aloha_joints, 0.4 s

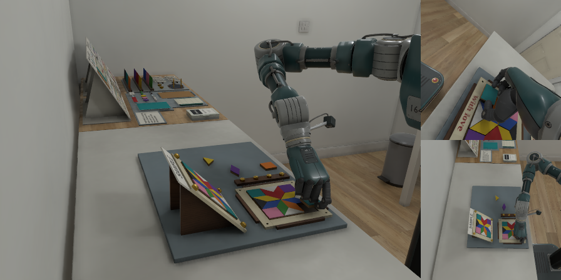R joints 84 52 -106 125 87 -41 -20, 367 -27 852, 0 -1 -100, 2 100 -1, 20, tips 17 22 107, 17 70 108, 7 44 64, -10 42 58, -22 41 52. Torso joints 662. Base. Camera 831 564 1287, -31 -88 -37, -94 33 2
[1.466, 0.907, -1.846, 2.184, 1.515, -0.713, -0.350, 0.21, 0.017, 0.022, 0.107, 0.017, 0.070, 0.108, 0.007, 0.044, 0.064, -0.010, 0.042, 0.058, -0.022, 0.041, 0.052, 0.662, 0.000, 0.000, 0.000]

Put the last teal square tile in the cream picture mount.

[1.471, 0.871, -1.845, 2.145, 1.557, -0.750, -0.351, 0.05, 0.017, 0.025, 0.106, 0.018, 0.066, 0.106, 0.007, 0.044, 0.064, -0.010, 0.041, 0.059, -0.021, 0.041, 0.052, 0.662, 0.000, 0.000, 0.000]
